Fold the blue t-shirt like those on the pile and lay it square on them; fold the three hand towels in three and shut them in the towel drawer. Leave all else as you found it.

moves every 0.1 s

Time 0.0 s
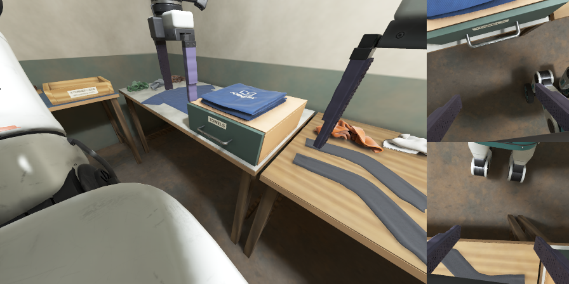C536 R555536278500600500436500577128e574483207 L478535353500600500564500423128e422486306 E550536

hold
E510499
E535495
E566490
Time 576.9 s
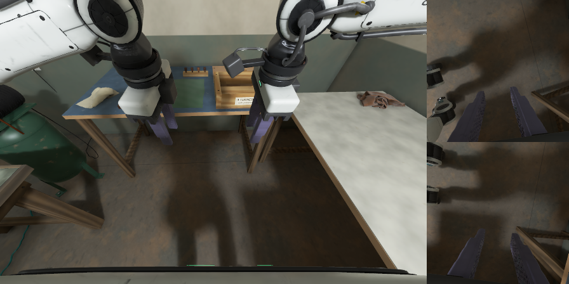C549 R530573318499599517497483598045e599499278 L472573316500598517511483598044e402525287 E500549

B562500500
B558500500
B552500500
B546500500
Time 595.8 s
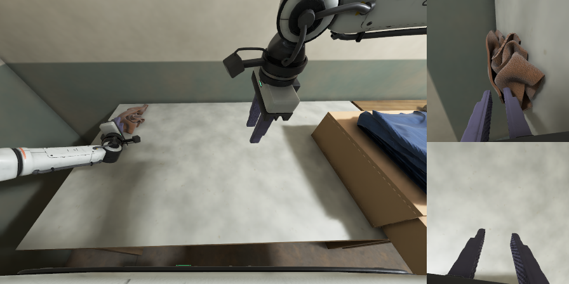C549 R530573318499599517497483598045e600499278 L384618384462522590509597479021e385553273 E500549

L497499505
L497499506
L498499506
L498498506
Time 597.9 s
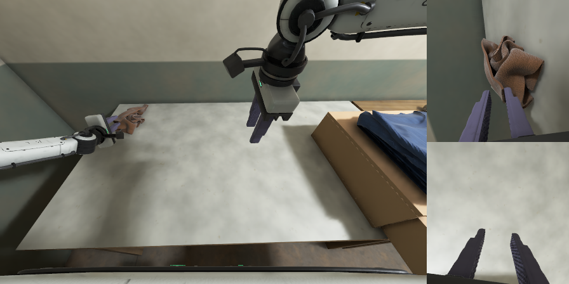C549 R530573318499599517497483598045e600499278 L383616383479540589508592461024e377544264 E500549

L488499499491509498500
L487498500491509498500
L489498499493507498500
L492498500495505499500
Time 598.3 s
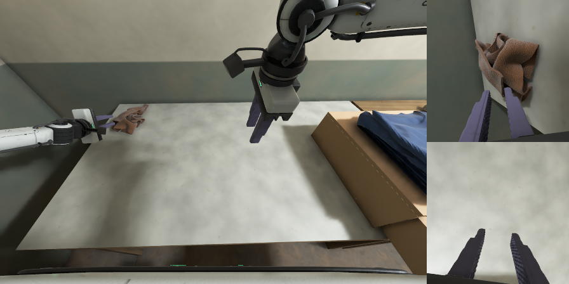C549 R530573318499599517497483598045e600499278 L377615382493552585504585448024e376537263 E500549

L495499500497503500500
hold
hold
hold
L500501502
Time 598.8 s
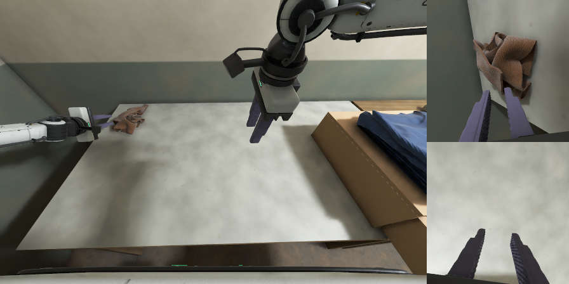C549 R530573318499599517497483598045e600499278 L376614382496555584503584445024e376535264 E500549

L500503504
L500505505
L500506506
L500505508
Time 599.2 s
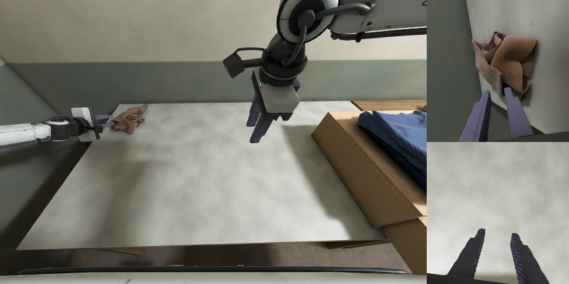C549 R530573318499599517497483598045e600499278 L375616384495555584503584445024e378537266 E500549

L500505508
L499505508
L499506508
L500506508
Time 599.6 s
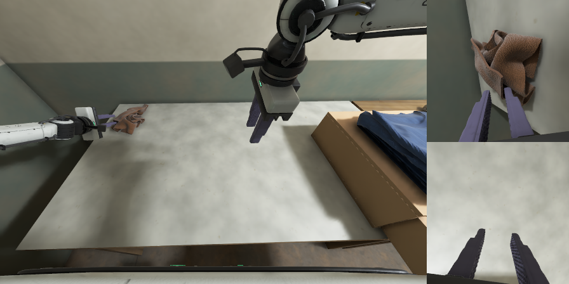C549 R530573318499599517497483598045e600499278 L375618388495555584503584445024e380540269 E500549

L500504507
L500500506
L501496507
L501494506
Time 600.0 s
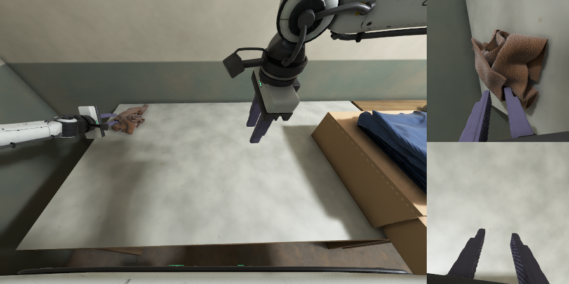C549 R530573318499599517497483598045e600499278 L375619391495555584503584445024e382541272 E500549

L501495503
hold
hold
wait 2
L501500502
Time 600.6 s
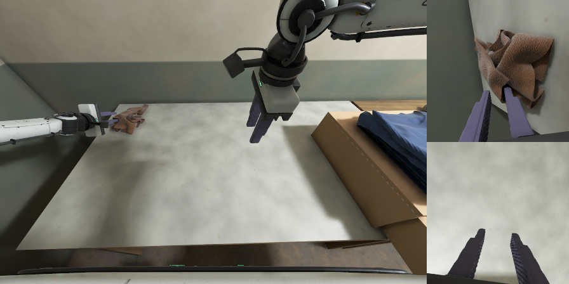C549 R530573318499599517497483598045e600499278 L376618392495555584503584445024e383540272 E500549

L501501503
L501502505
L500502506
L501503506
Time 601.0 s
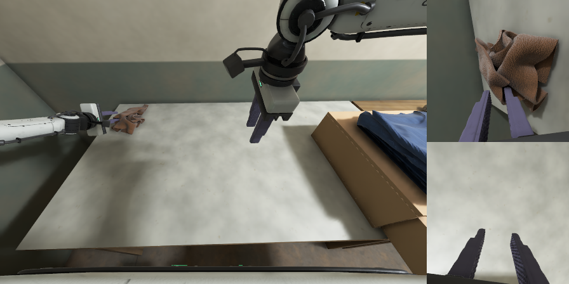C549 R530573318499599517497483598045e600499278 L376618394495555584503584445024e385541274 E500549

L501503506
L501502505
L501501504
hold
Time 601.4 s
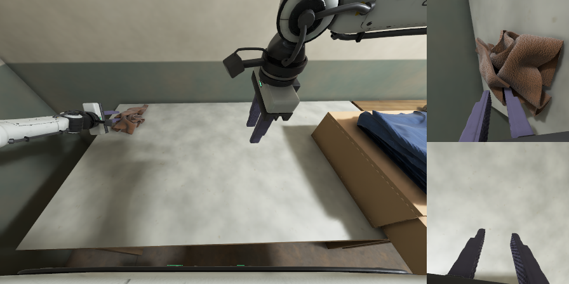C549 R530573318499599517497483598045e600499278 L377619396496555584503584445024e387543276 E500549

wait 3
L500500500500500500494
L500501500500500500490
L500502500
L500502500500500500490
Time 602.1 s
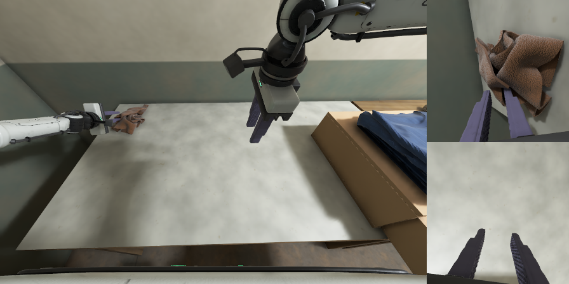C549 R530573318499599517497483598045e600499278 L377620396495555584503584445014e387543276 E500549

L500501500500500500495
L500501500500500500493
L500501500
L501502500
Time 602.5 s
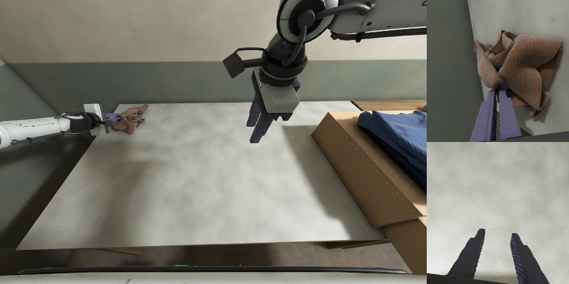C549 R530573318499599517497483598045e600499278 L377620396495555584503584445006e387544276 E500549

hold
L500501500
hold
hold
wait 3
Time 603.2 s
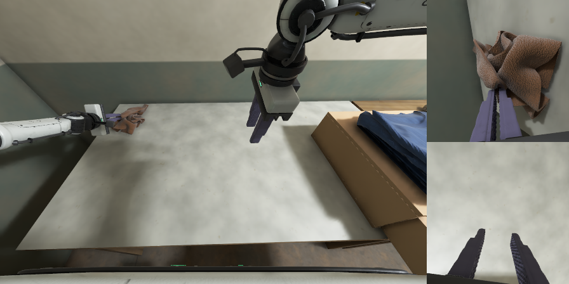C549 R530573318499599517497483598045e600499278 L377621396495555584503584445006e387544276 E500549

L500495499
L501489498
L501482498
L502479497
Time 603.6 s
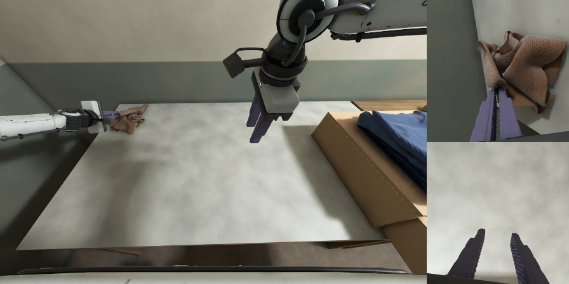C549 R530573318499599517497483598045e600499278 L377615396495554584503584446006e386540276 E500549

L503477497
L503477497
L503476497
L503477497
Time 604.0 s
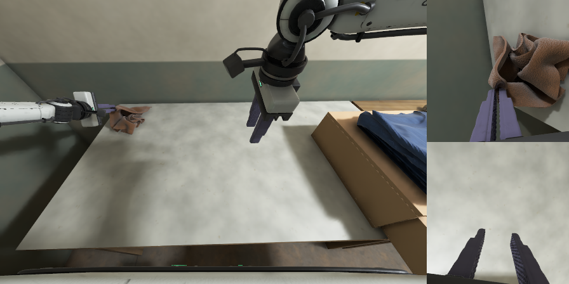C549 R530573318499599517497483598045e600499278 L379604394495554584503584446006e385529274 E500549

L504478497
L504479497
L505478496
L506477497
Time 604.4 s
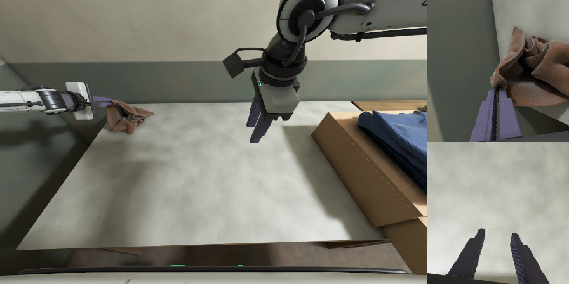C549 R530573318499599517497483598045e600499278 L381595393495554584503584446006e383522271 E500549

L507478497
L507478496
L506482497
L504486498e496498494
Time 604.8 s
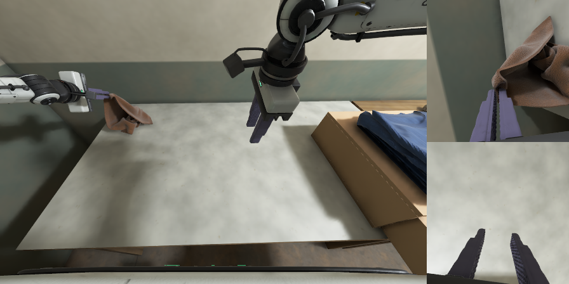C549 R530573318499599517497483598045e600499278 L383586391495555584503584445006e382517267 E500549

L502493499e497500496
hold
L501499500
hold
